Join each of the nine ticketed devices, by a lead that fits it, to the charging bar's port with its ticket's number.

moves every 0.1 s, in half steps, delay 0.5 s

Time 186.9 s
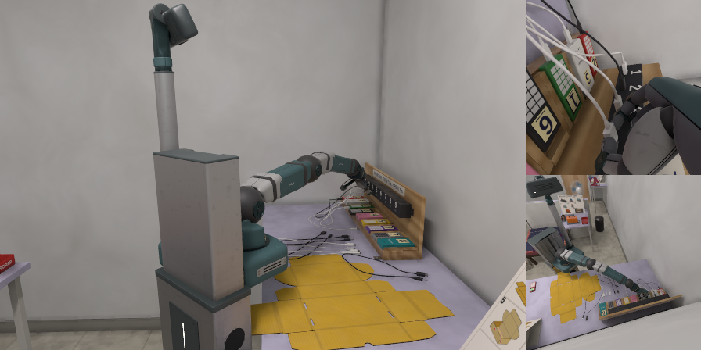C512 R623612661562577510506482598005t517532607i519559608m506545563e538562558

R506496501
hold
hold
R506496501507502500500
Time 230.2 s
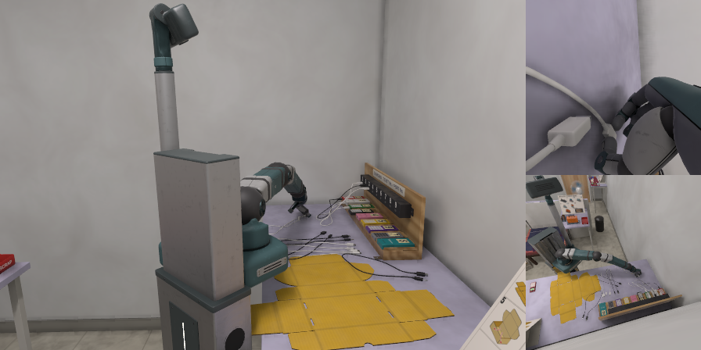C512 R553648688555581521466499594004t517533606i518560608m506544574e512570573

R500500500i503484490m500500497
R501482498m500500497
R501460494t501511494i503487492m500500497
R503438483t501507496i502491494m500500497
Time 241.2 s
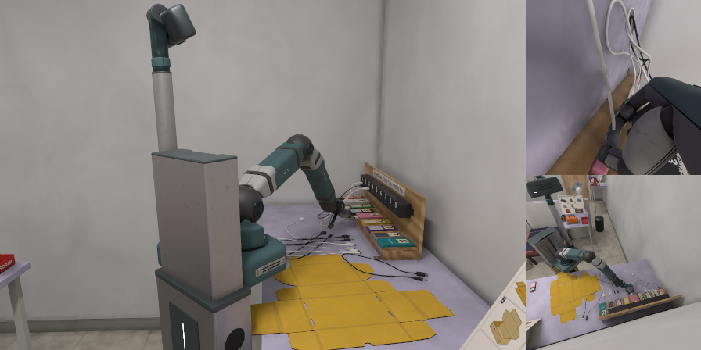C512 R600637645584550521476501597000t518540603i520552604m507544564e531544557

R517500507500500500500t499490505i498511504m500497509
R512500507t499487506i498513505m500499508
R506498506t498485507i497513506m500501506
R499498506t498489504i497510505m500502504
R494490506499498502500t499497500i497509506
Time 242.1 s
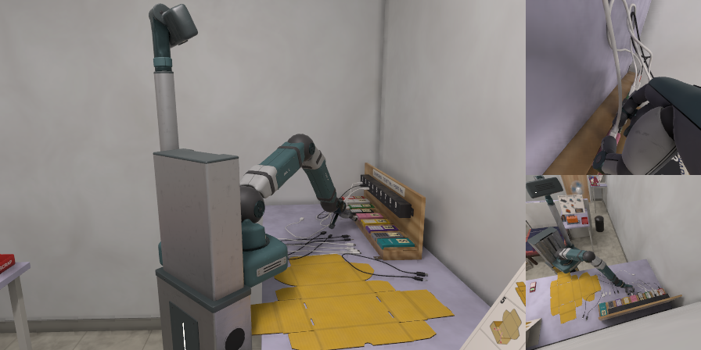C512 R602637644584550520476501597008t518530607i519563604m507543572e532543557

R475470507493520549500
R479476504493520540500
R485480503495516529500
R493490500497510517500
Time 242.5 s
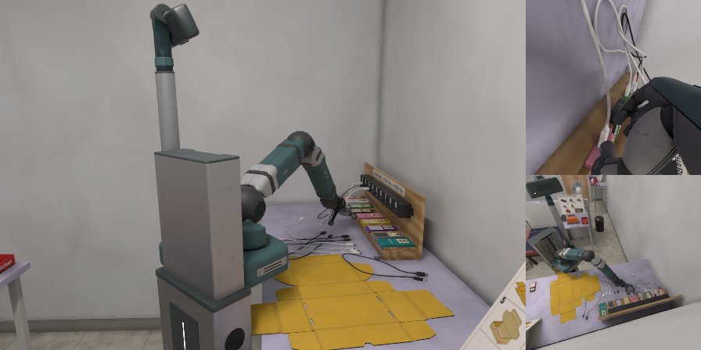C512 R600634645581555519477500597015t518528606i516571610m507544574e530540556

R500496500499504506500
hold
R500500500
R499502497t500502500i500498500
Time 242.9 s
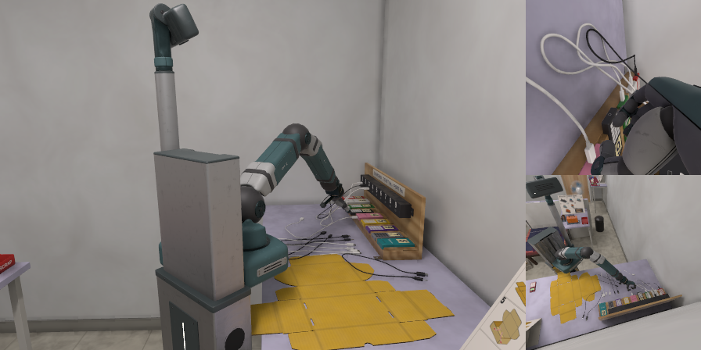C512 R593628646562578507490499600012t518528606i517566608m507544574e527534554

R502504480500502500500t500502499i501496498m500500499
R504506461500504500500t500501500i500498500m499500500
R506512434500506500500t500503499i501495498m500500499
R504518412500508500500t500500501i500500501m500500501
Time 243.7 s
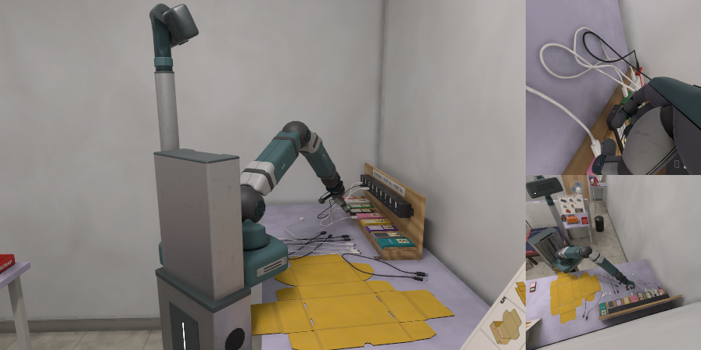C512 R592628642556583502496500600009t518530606i518563607m506544574e527531552

R496516422499508502500m500500499
R497512445500506500500
R498506471
R502502489
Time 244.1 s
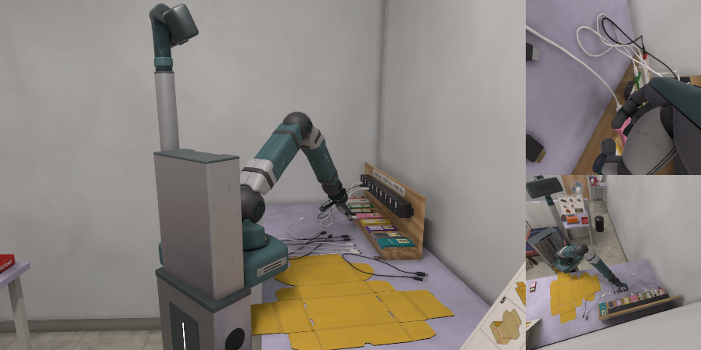C512 R592632622556583499503500600009t518530607i518563608m506544575e528523545

hold
hold
R481510496499498502500
R460522493499494502500
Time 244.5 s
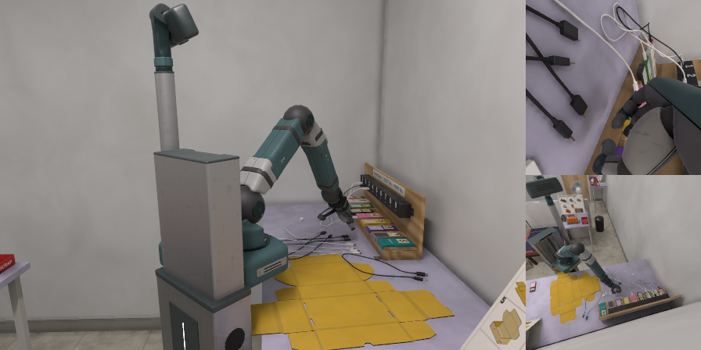C512 R591635605556583496509500600009t518530607i518563608m506544574e528518540

R448534491500494500500
R448544491500494500500
R468546495
R493540500
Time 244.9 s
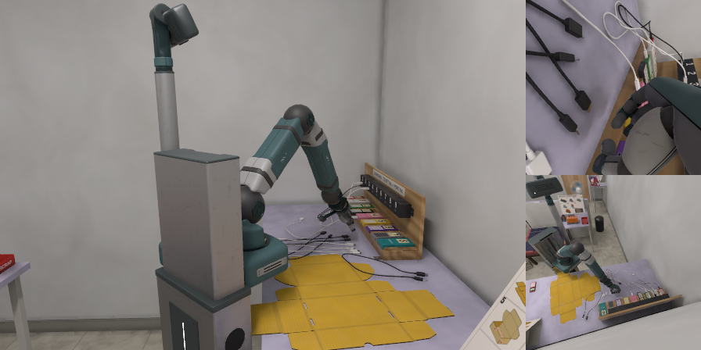C512 R591636604556583495509500600009t518530607i518563608m506544574e528518539

R512524503
R524510502500504500500
R529504503
R527504502500504500500i499501500
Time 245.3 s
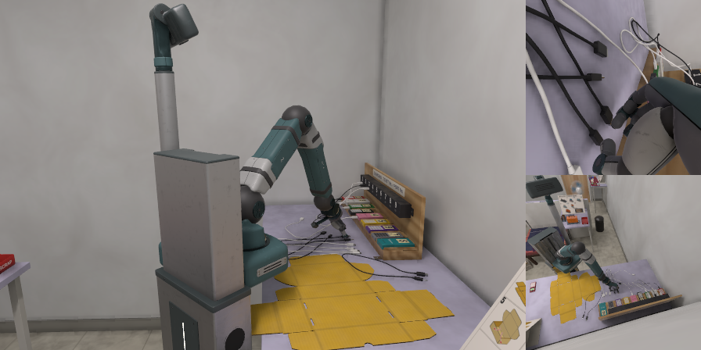C512 R581643602556583497505500600009t518530607i518563608m506544574e527519542

R518504501i499502501
hold
hold
Ri499502501
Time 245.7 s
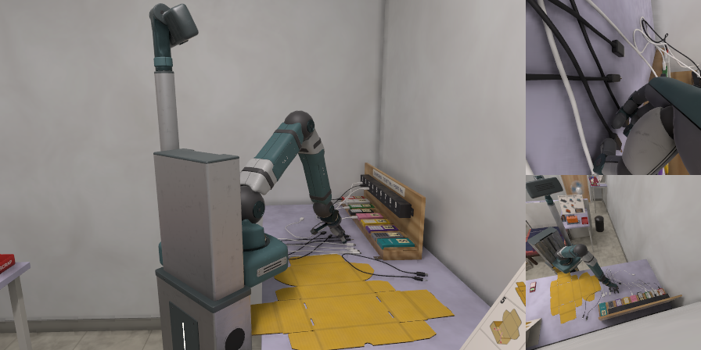C512 R582648602556583497506500600008t518530606i518563607m506544574e529524544

Rt500504501i500496501
R503502499
Rt500504500
R501502498t500503500i500495500
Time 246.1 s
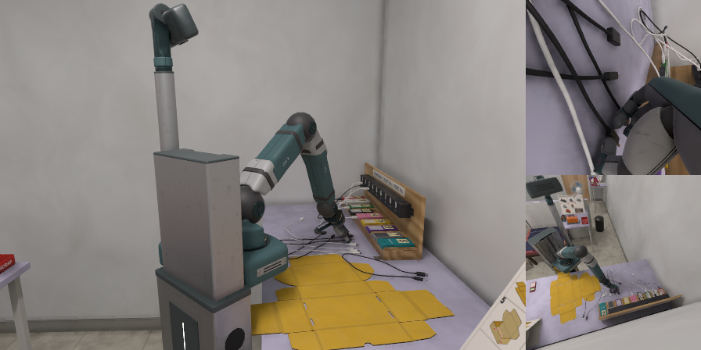C512 R586648603556583496507500600008t517531606i518563607m506544574e531525544

Ri500495500
Rt500502500i500495500
Rt501501498i501497498
R501500498t501509494i502491494m500500498
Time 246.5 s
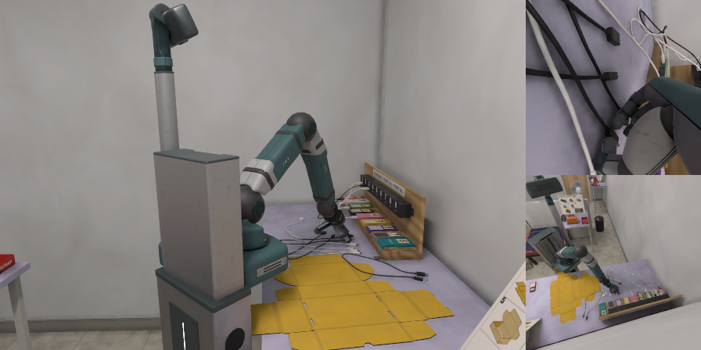C512 R586648603556583496507500600005t517533607i518561608m506544574e531525544

R498478499t502515490i503485489m500500497
R497452501i503485490m500500497
R496430511500498500500t501512494i502487493m500500497
R494420527500496500500t500508496i501491495m500500497
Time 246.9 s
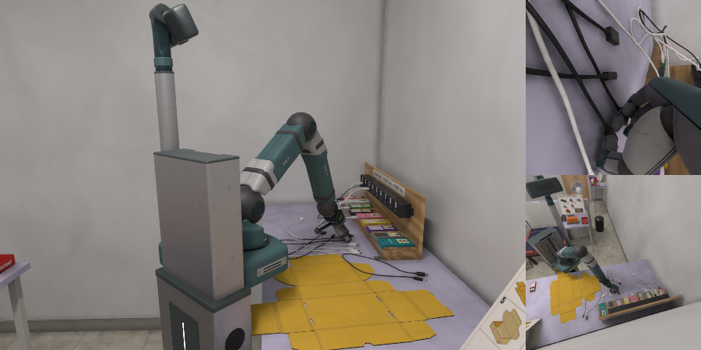C512 R586648603556583496507500600001t517535607i518558608m506544574e531524544

R494426547500492500500t500507497m500500497
R491440564500490500500m500500497
R487452575499490502500i501491495m500500497
R483458578499490502500
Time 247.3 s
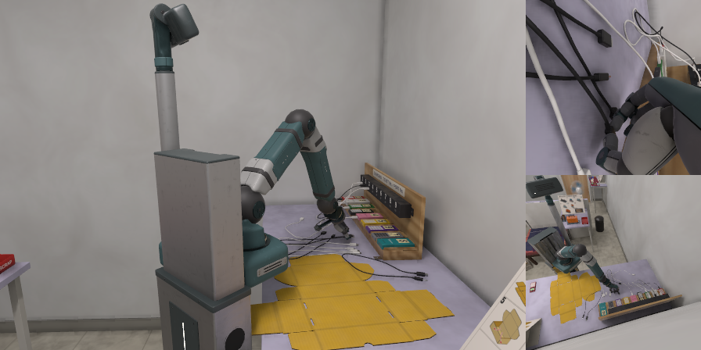C512 R586643603556583496507500600000t518536605i520557607m507544571e529521542

R482464584500490500500m500500497
R483470590502490501500
R486484600502490501500
R491498608502492501500m500501498
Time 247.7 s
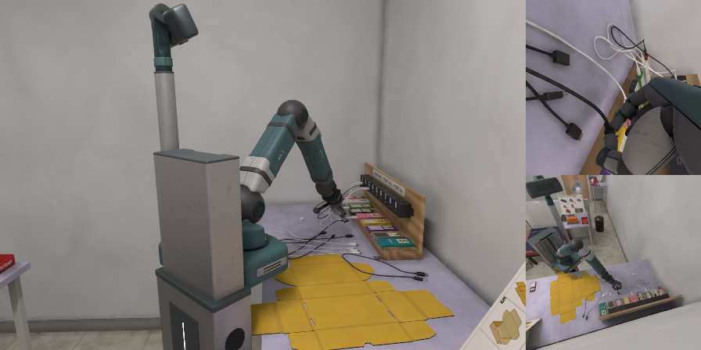C512 R584628612556583499502500600000t518536606i519557608m507544568e523514539

R491510612503492502500t501508495m500501499
R492514611503494502500t501510494i502489493
R508516599503496502500t501512493i502487491
R525520581503500502500t502514492i502485490
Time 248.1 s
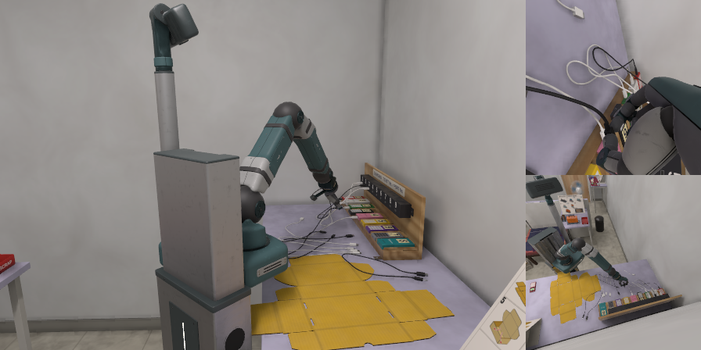C512 R581620630555583502495501600000t518536606i519557608m507544564e520517544

R539518548502504501500t502516491i501484489
R543514518t502518489i502482487
R529506503503504499500t502516490i503484488
R510502499t502514492i503485490
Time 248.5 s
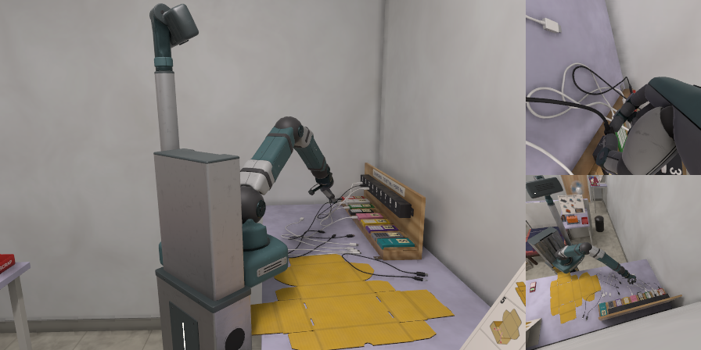C512 R580621654554584506489500599000t518536606i520557608m507545563e521530555

Rt502513493i503487491
Rt501508496i501490494m500501499
R500502500t501507496i502491495
R500516500
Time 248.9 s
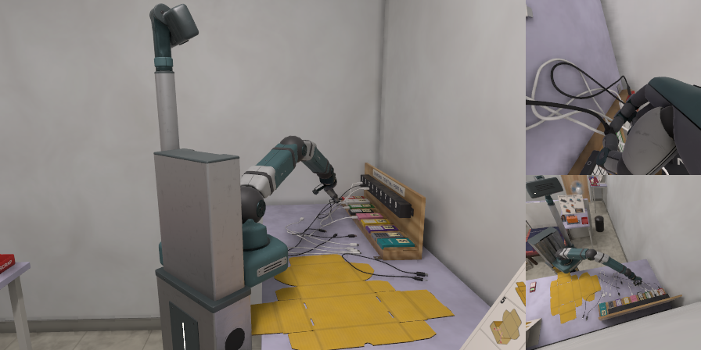C512 R587624665553585506490499600000t518536606i519557608m507545563e525546562

R500532500501502503500
R502548501501506505500
R503556502500506507500
R511546502501506505500
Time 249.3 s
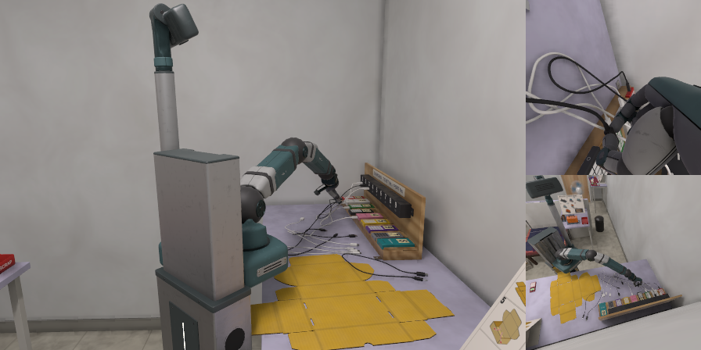C512 R588625665553585506491498600000t518536606i518556608m507545563e526547562

R518528501501506503500t500509496i501491495m500499501
R521512500502504501500
R519504499
R514498499500502500500
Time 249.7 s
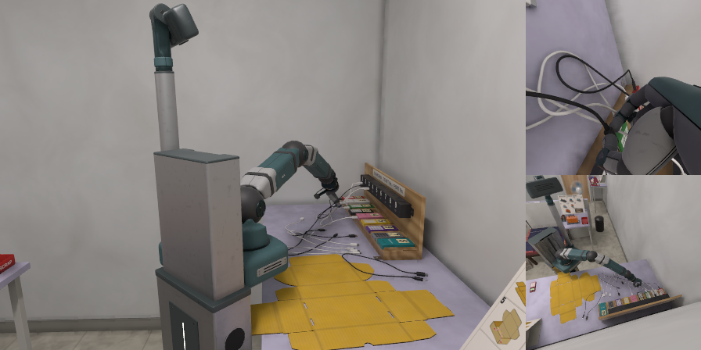C512 R589631665551586505493498600000t518535606i519556608m507546562e526551563

hold
hold
R500500500
hold
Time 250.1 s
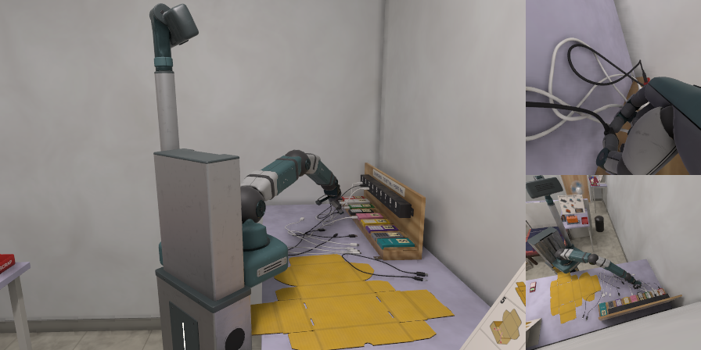C512 R592638665549587504497497600000t517536606i518556608m507545562e528558564

R504500500
R513500501500502500500
R518502501
R518500501500502500500
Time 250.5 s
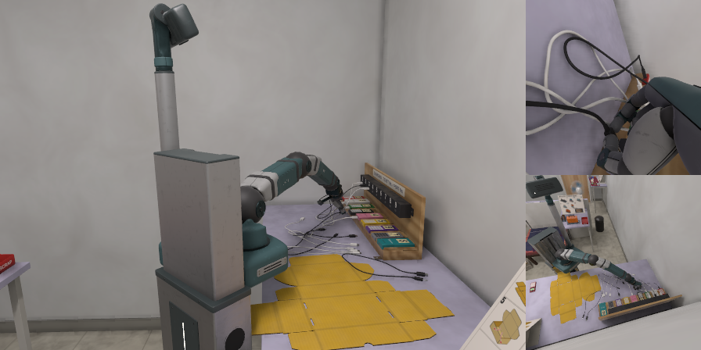C512 R593638665549587504498497600000t517536606i518556608m507545563e529560564

R518500501
R518500501500502500500
R516500500
R516498500502502501500
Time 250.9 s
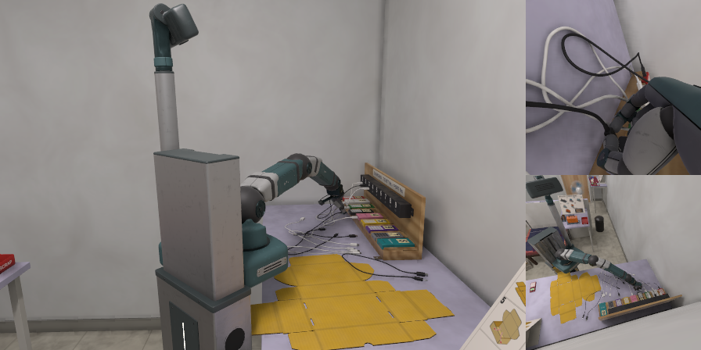C512 R595638665549587503499497600000t517536606i518556608m507545563e529561564

R510500499
R505500499
R503498499500500500500
Rt502510495i502490494
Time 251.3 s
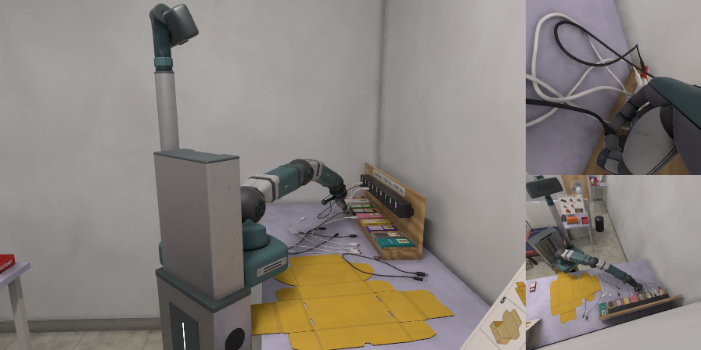C512 R599638666549587502500497600000t517536606i518556608m507545563e531566564

Rt502513493i503487492
R504500500t502515492i503485491
R509500501t503517490i504484489
R512500500500502500500t503519489i504482488
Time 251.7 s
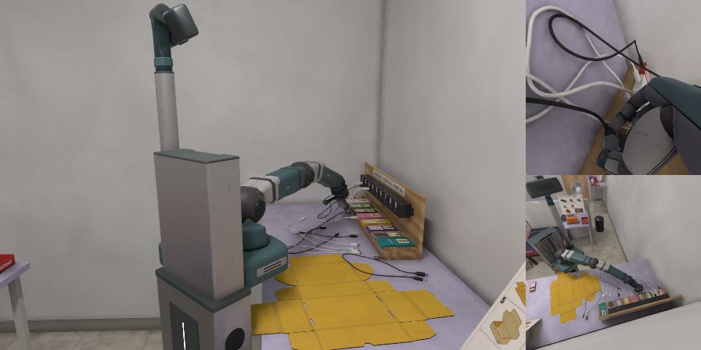C512 R600638666549587502501497600000t517536606i518556608m507545563e532568564

R512500500t503520488i504481487
R510500499
hold
hold
